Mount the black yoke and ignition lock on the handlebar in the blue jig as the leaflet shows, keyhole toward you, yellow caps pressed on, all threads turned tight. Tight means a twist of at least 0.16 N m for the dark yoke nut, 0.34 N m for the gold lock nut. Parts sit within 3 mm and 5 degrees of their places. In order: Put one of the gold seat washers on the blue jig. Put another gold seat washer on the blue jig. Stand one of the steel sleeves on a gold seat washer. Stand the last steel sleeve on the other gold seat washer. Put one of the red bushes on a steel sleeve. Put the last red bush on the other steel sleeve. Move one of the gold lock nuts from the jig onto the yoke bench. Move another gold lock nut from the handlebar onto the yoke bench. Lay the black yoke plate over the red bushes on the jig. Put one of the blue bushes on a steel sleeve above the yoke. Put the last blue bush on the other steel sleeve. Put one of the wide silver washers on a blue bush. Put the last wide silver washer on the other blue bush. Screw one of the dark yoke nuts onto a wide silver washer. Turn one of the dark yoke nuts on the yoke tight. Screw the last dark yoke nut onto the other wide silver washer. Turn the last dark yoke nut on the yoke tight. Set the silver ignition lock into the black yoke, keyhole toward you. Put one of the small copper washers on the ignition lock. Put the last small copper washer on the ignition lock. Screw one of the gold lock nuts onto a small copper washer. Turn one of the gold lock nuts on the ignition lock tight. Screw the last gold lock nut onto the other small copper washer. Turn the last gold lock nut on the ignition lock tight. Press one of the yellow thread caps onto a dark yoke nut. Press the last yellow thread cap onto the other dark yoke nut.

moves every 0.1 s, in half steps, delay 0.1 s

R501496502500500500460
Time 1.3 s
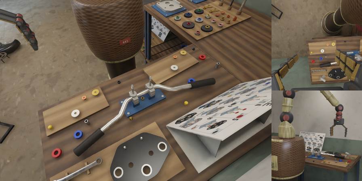C554 R405566334500600500590500544132e440427405

R518494500500500500460
R545490495500500500460
R573484489
R592480486500498500500
R601478484
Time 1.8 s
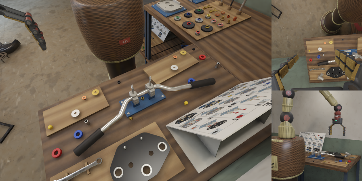C554 R415564332499600500590501544132e443426405

R601480484
R599480483500498498500
R599480483499498498460
R601478484499498498460
R603478484500498498460
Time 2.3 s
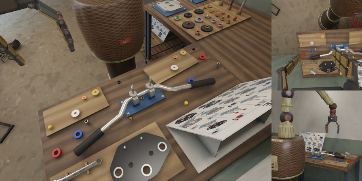C554 R441560326499600500589501545110e454424406

R603478482500498498460
R601480482500498498460
R597480483499498498463
R593480484499498498500
R575484488
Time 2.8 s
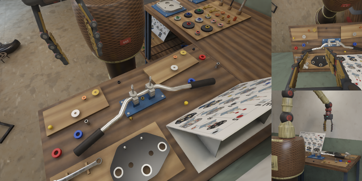C554 R467555321499600500589501547064e463424406

R551488492
R526492496
R508494500
hold
hold
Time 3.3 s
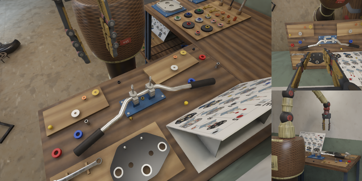C554 R477553319499600500588500547050e467424405

hold
hold
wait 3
R499494504
R499494506
hold
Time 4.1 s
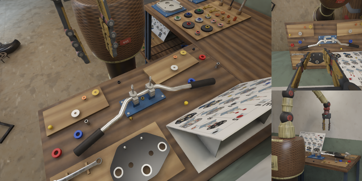C554 R476553319500600500588500547050e467424405

hold
hold
hold
R500502502e502510490
R500514502e502522492
R499528504e502536492
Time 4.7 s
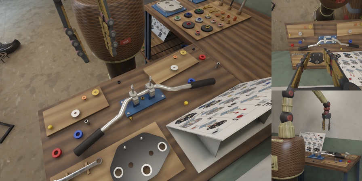C554 R476553319500600500588500547050e466424405

R499540504e502544490
R500548502e503548486
R500550502e503548486
R500540502e502546492
R499536504e501544494
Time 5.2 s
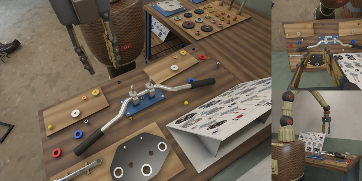C554 R476565319500600500588500547050e467434404

R499536504e501544494
R499538504e502544492
R500538502e502544492
R501536502e502544492
R501538502e502544492
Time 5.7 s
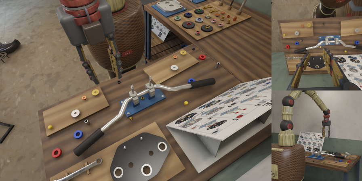C554 R476575319500600500588500547050e467445404

R500534502e501544494
R499538504e502546492
R499536504e501544494
R499538504e502544492
R500536502e502544492
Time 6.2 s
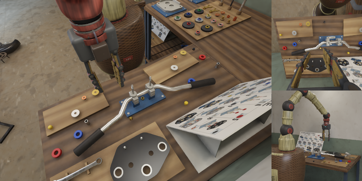C554 R476586320500600500588500547050e467455404

R500536502e502544492
R500530502e501542496
R500518502e500534498
hold
hold
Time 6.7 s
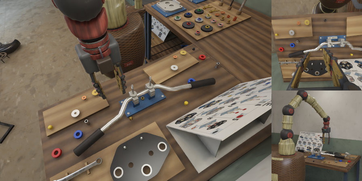C554 R476594320500600500588500547050e467465405

hold
hold
R500500502
R497498505
R486498515500498500500
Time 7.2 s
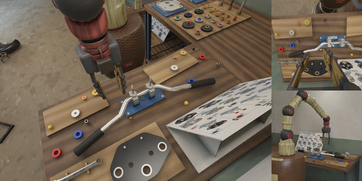C554 R476594319500600500588500547050e467465405

R471502526
R455524540
R445548548
R441562554500498500500
R440562551
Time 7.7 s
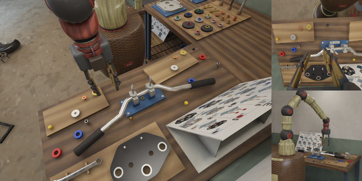C554 R468600327500600500588500548050e464465408

R441562554500498500500
R441562554
R441560554500498500500
R442560552
R447560549500498502500
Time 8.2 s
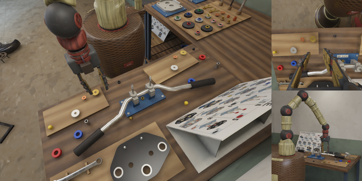C554 R453616340501600500587499549050e458467407

R457554541
R473544526
R489530512
R499514504
R501502502
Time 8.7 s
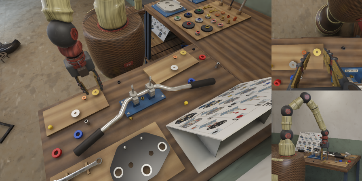C554 R444630348501600500587500550050e453472402

hold
hold
hold
hold
hold
hold
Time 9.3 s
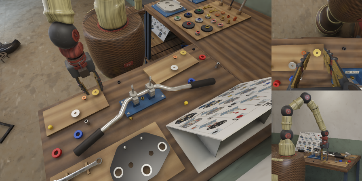C554 R444630348500600500587500550050e453472402

hold
R501498502
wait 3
R501498502
R503502503
R503506503
R501508502
R501508502
R501508502
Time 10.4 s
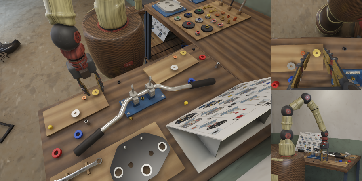C554 R444632348500600500587500550050e453473401

R500508502
R500506502
R500504502
hold
hold
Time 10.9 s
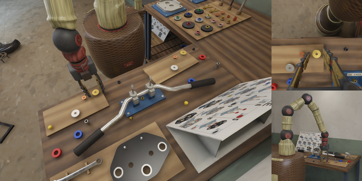C554 R444635348500600500587500550050e453475399

hold
R501496502500498500460
R501496502500498500460
R501496502500500500460
hold
R500498502500500500460
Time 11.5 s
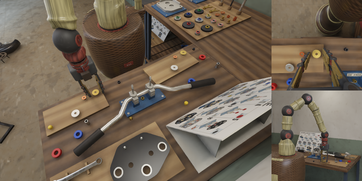C554 R445635348500600500586500550043e453475399

R500498502500500500460
hold
hold
hold
hold
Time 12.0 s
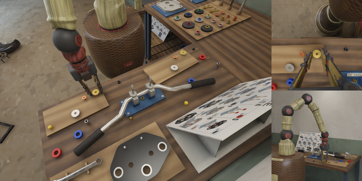C554 R444635348500600500586500550032e453475399

R501490502
R506464501
R515434498
R537416493
R561414486
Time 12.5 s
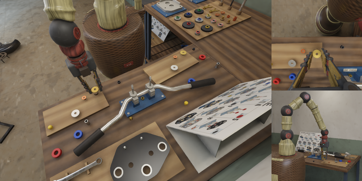C554 R446626347500600500586500550031e454471404

R579422478
R589430474
R593436474
R595438474
R595438474
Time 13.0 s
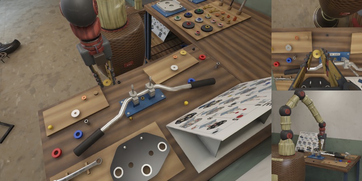C554 R468608341499600500586501550031e463464413

R595444476
R595454474500500498500
R584472477
R553502484
R520522495
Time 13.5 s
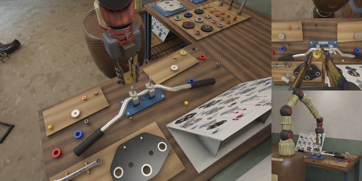C554 R491597334499600500586500550031e470463414

R502520500
hold
R497498503
hold
hold
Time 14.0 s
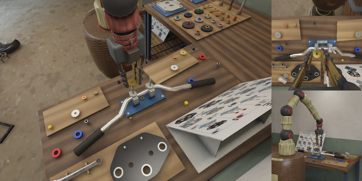C554 R492601334500600500586500550031e471464411

hold
hold
hold
R496496501
hold
hold
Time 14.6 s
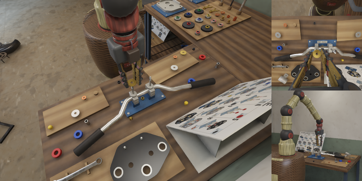C554 R491601334500600500586500550031e471464411

hold
R500498500
R498502500
R497506497
R496508499
R498508500
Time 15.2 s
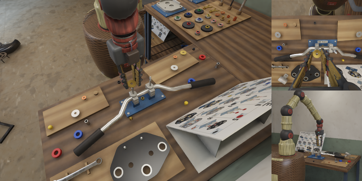C554 R491602333500600500586500550031e471464410

R498508501
R498508501
R498508501
R498510501
R498512501
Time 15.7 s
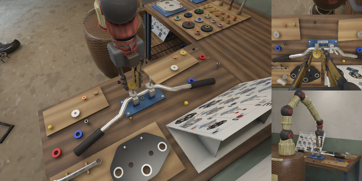C554 R491605333500600500586499550031e472465409

R498508501
R498508501
R498508501
R498508501
R498508501
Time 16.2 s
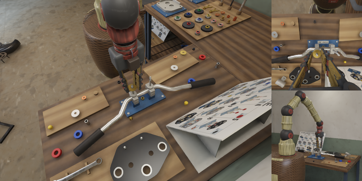C554 R491608333500600500586500550031e472467407

R498508501
R498508501
R498508501
R498508501
R498508501
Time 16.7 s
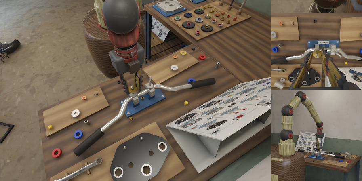C554 R491610333500600500586500550031e472468405

R498508501
R498508501
R498508501
R498510501
R498510501
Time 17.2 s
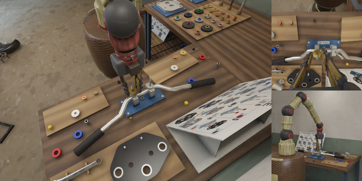C554 R491613333500600500586500550031e473469403

R498508501
R498508501
R498508501
R498510501
R498508501
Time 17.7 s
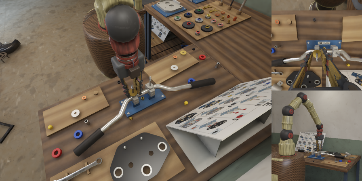C554 R491616333500600500586500550031e473470402

R498506501
hold
hold
R498500501500500500518
hold
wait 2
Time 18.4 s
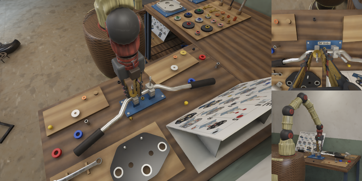C554 R491618333500600500586500550031e474471401

hold
hold
hold
hold
hold
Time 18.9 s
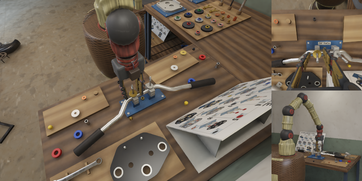C554 R491618333500600500586500550050e474471400

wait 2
R498496501
R498488501
R500462502
R500434502
R500408502
R502400507
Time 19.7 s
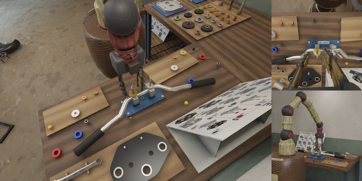C554 R491609333500600500586500550050e473468405

R519410523
R538436546
R557474570
R567506580
R568526585
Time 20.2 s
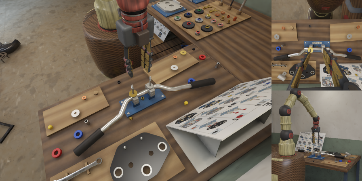C554 R500594344500600500586500550050e471461420

R567534580
R565536580
R565538580
R564536582500502498500
R564536582
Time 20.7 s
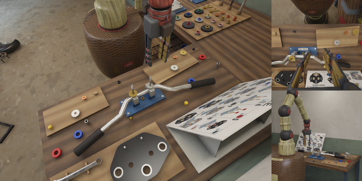C554 R518603364499600500587501550050e476461426

R564536582
R564538582
R565538580
R565538580
R564538582
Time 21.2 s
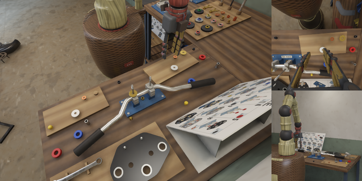C554 R536613384499600499587501549050e484463428

R564536582
R565536580
R563538579
R561538577
R554538567
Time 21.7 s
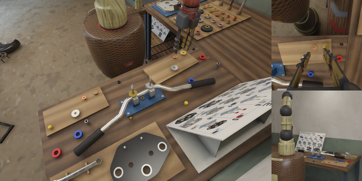C554 R553623404499600499587501549050e497468430

R535536544
R513530522
R501516506
R498504501
hold
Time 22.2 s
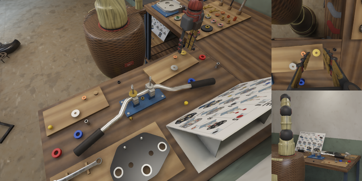C554 R559630412500600500587500549050e507473432

hold
R500498502500502500500
hold
hold
hold
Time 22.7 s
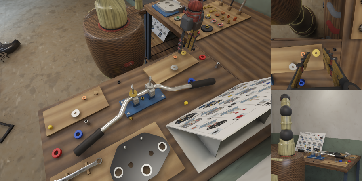C554 R560630412500600500587500549050e507473431

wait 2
R496498499
R497502497
R497506497
R499508498
R498508500
R498508501
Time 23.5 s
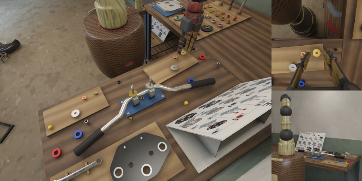C554 R559632411500600500587500549050e508474431

R498508501
R498508501
R498504501
R498500501
hold
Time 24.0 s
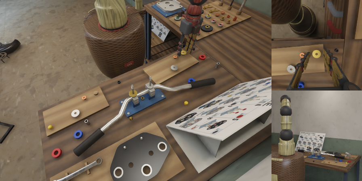C554 R559635411500600500587500549050e510475430

hold
R498496500500500500460
R498496500500500500460
R498498500500500500460
hold
R498498501500500500460
R498496501500500498461
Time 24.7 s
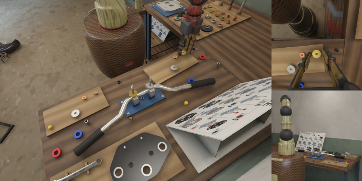C554 R560635411500600500587500549039e510475430

hold
hold
hold
hold
R495492497
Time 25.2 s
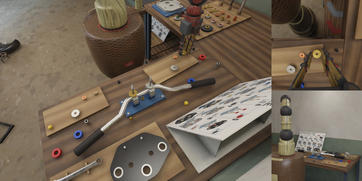C554 R559635411500600500587499549032e510475430

R487472486
R474454471
R457446448
R445450431500500502500
R442452420
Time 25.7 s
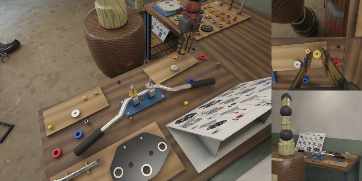C554 R555628405501600501587499549032e502471429

R442454420
R439454421
R439452421
R439452421
R439454421
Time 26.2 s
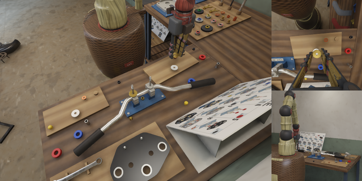C554 R540616385501600501587499549032e489465426

R440454419
R440454419
R440452419
R440452419
R440454419
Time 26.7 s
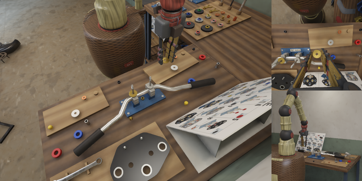C554 R525605364501600501587499549032e480462424

R442456420
R443472424
R449490432
R467512459
R485522484
